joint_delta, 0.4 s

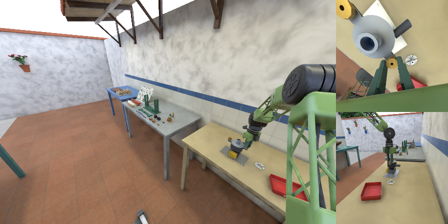R joints -8 40 95 0 45 136, 890 123 129, 0 0 -100, 79 -61 0, 25. Torso joints 587. Base. Camera 16 247 741, 74 51 -43, 57 -82 0

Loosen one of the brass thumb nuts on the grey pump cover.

R500500500500500415490 B500500500
